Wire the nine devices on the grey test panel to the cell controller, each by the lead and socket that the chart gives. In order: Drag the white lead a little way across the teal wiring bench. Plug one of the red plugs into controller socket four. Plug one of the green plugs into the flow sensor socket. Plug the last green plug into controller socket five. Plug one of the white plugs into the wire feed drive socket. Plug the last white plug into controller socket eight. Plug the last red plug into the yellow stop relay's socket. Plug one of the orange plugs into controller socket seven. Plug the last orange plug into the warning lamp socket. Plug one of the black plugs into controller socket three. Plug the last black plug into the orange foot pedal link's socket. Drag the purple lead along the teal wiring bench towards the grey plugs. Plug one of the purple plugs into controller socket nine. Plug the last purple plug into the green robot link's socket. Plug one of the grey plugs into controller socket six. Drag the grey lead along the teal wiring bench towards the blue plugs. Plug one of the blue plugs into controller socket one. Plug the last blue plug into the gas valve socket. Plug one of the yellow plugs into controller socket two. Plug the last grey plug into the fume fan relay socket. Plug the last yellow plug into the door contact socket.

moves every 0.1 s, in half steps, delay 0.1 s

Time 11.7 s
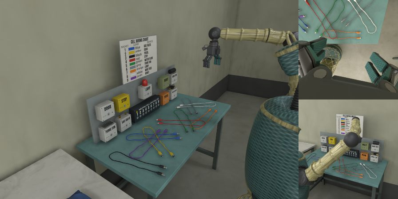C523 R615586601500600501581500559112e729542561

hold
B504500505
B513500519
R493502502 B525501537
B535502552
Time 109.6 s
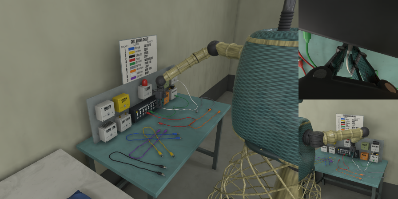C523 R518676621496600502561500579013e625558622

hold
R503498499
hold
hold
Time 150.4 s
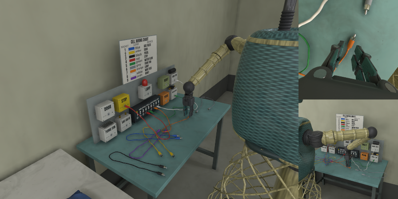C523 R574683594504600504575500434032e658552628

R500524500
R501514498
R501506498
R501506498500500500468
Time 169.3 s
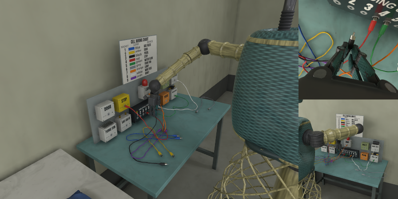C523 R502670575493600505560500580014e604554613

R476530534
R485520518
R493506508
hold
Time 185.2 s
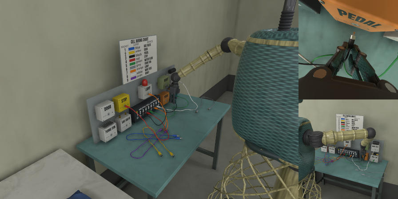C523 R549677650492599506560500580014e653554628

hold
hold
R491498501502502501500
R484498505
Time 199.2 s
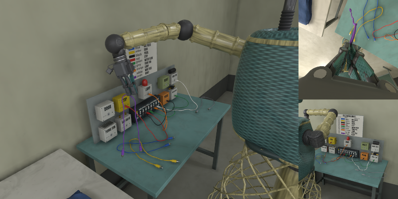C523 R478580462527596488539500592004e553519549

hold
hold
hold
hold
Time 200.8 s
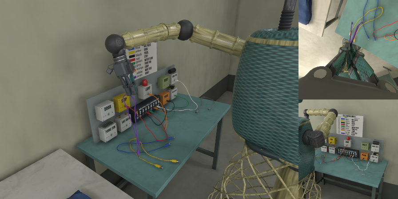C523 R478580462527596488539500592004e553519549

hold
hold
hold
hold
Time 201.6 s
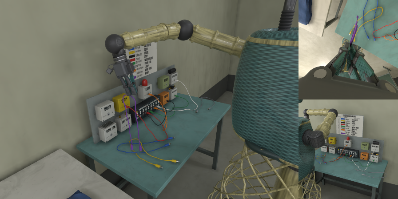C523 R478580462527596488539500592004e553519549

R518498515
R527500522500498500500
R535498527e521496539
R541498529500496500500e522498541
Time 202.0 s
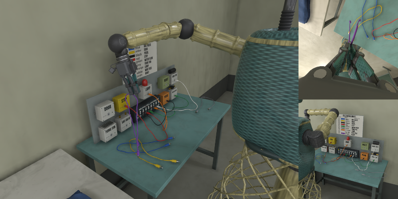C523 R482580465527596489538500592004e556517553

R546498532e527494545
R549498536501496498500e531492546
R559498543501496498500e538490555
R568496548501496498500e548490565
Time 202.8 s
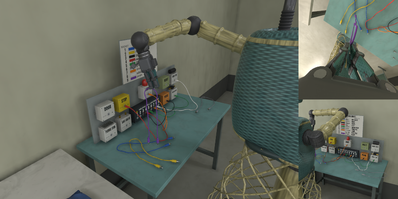C523 R507579484527596490532500595004e573514578

R580498556499494497500e567498565
R581498559499494497500e570498562
R581496559501494498500e573498560
R581496559501494498500e574500556
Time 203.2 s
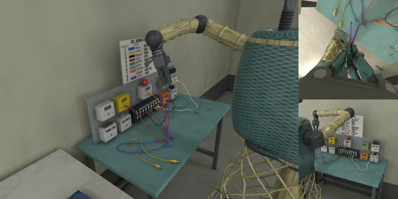C523 R527579498528596491528501596004e592513595

R582496557501494498500e576502555
R581498559501494498500e581504553
R581498561501494498500e585504550
R579500560501494498500e585508548
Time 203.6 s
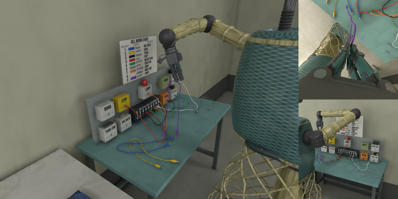C523 R542579509528596492524501597004e605513604

R576502562501494498500e588512546
R574506563501494498500e591516543
R571510566501494498500e594520540
R568512569e595524536
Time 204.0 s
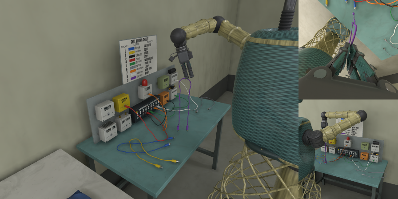C523 R561580524528596494520501598004e630517617

R565516570501494498500e596528534
R560522573503494499500e594530529
R551530574503494499500e590534526
R543536573501494498500e583538522
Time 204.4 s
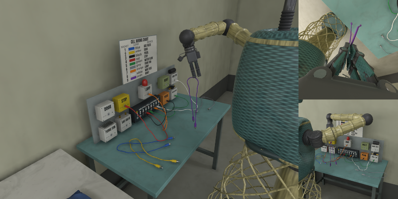C523 R573583538529596495516501599004e646522622

R534542575500494500500e575538515
R528548575502494501500e570540513
R522552573502494501500e562542510
R516556573503494499500
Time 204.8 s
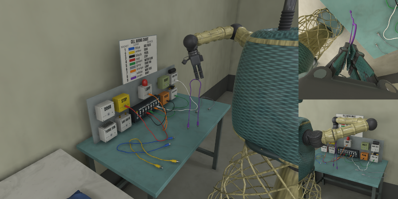C523 R581592554529596496512501599004e663531626

R509564573503494499500
R504566571502492501500
R500570570e530542504
R496574568502494501500
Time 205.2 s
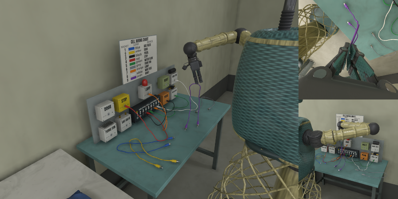C523 R584605570530595497508501600004e673538627

R492576567502494501500
R488574566502494501500
R489574564502494501500e509532503
R491576564501494503500
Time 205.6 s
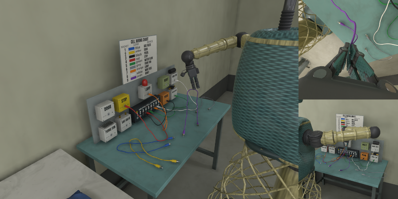C523 R583621584530595498504500600004e676545628

R490576566501494503500
R490576566502494501500
R490576566502494501500e491526501
R488576566502494501500e493534502
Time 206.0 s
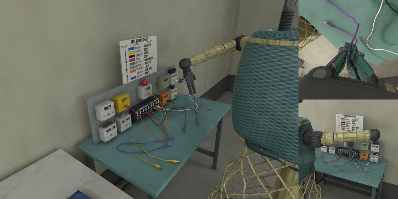C523 R581640600530595500499501600004e676553628

R490576566501494503500
R492570561501494503500
R494544538
hold
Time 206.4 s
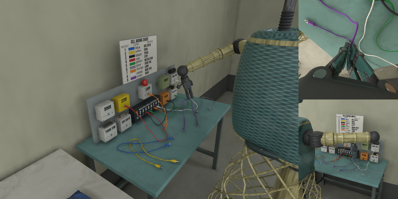C523 R579655613530595501495501600004e674558629

R498500499
hold
hold
R497520516
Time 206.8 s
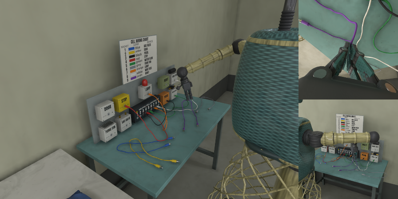C523 R579655614529596502494500600004e674558629

R494550536501498498500
R494568544500496500500e481530500
R492570542500496500500e485534499
R496564537502496501500
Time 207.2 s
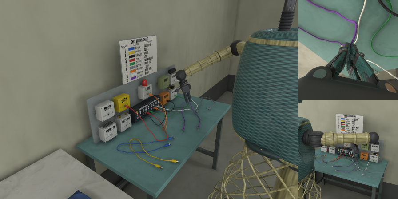C523 R578666621530595501493501600004e670563629

R495556532
R495546528501496503500
R496540524
R499536516
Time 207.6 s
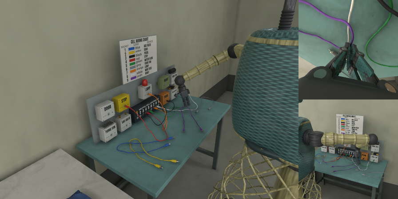C523 R577677628530595502491500600004e666566628

R499532508e490520499
R499524502
R500518500
hold
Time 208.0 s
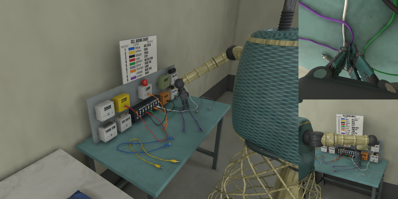C523 R577684630529596502490500600004e664569628

hold
hold
R500500500
hold
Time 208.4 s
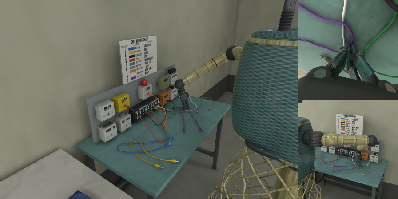C523 R576685630529596503490500600004e664570628

R499500497500500500524
hold
hold
hold
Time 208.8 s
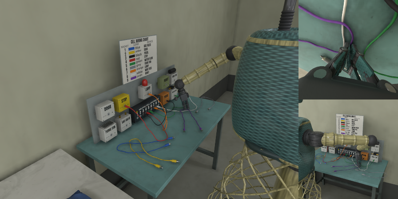C523 R576685630529596503490500600004e664570628

hold
hold
hold
hold
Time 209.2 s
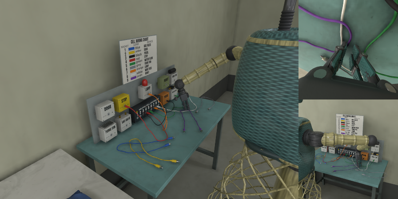C523 R576685630529596503490500600027e664570628

hold
hold
hold
hold
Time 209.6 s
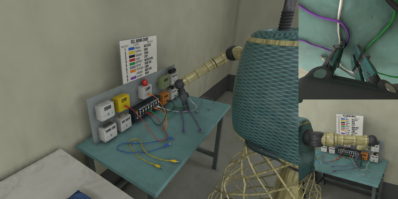C523 R576685630529596503490500600028e664570628

R500490500
R501476498
R500456494500494500500
R501438484499488502503e525474502
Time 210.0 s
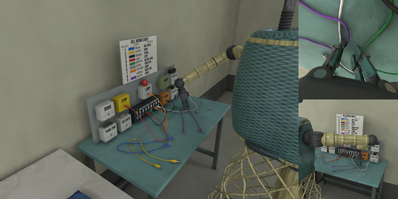C523 R577680630529596503488500599028e665567628

R505424461499470508500e542468501
R509422436496452511503e555470500
R510434413494440513500e551474498
R512452396494436513500e547482497
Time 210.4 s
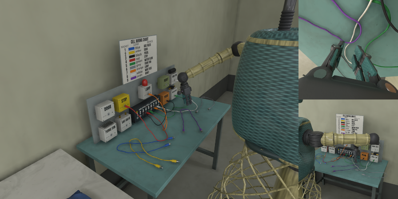C523 R578666620521597508463500593032e673562629

R514476382492436512500e533496496
R516492377490436511500e524500498
R517502373487436508500e515510499
R515500372487436508500
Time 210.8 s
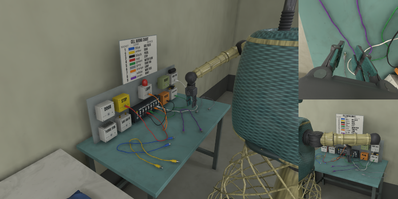C523 R582662592507599509421500561032e682560628

R516508370485436508500
R517518373484438505500
R516530383484444503500e468526502
R515544393487450502500
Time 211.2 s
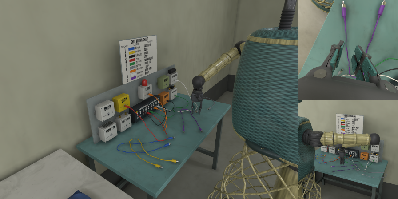C523 R585664568501600502403500524032e679561628

R512548413489462501500
R507542435491472501500
R506534458494484500500
R504520476496490501500
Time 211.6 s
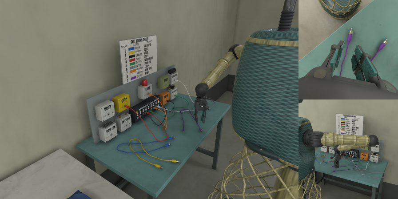C523 R587674551500600496400500498032e669568628

R501510490
hold
R499500497
hold
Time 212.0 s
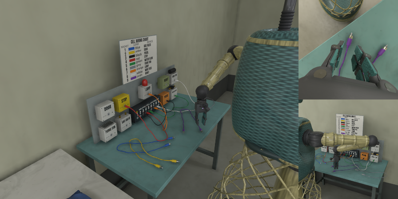C523 R588676549500600495400500495032e667569628

R500500500
hold
R500506500
R500516500e501514498
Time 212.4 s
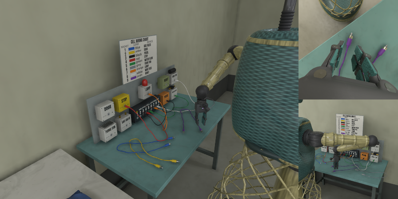C523 R588676549500600494400500495032e667569628

R502530501e499520497
R504544501e493526496
R503548499500498500500
R500536500
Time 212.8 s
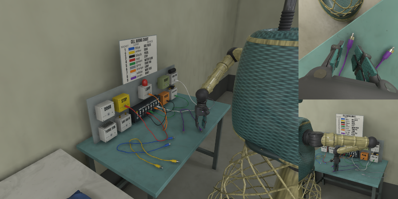C523 R588684549501600494400500495032e666573628

R500520500
hold
hold
R500504500
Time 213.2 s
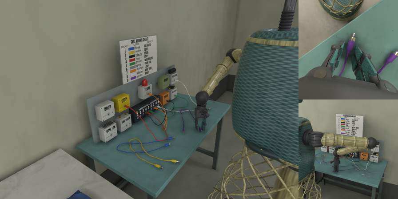C523 R588687550500600495400500494032e665575628

R500504500500500500490
R500504500500500500490
R501504498498500499471
hold
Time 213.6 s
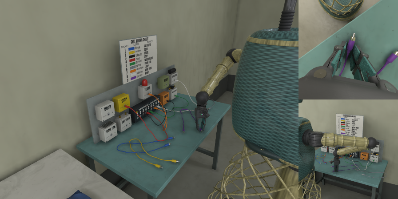C523 R588687550500600495400500494014e665575628

hold
hold
hold
hold
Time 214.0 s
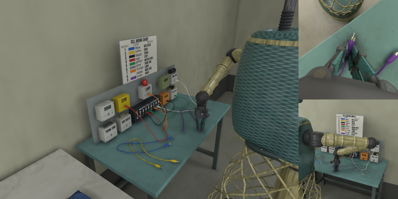C523 R588687550500600495400500494013e665575628

R500492500
R500480500500502500500
R497456503500504500500e511482499
R493436508501512498500e520474503
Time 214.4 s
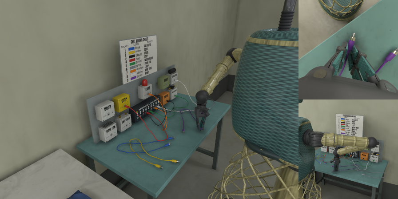C523 R588684550500600494400500495013e666574628

R482426523501530498500e527470503
R471428535500550500500
R466432545500560500500
R462438551500564500500
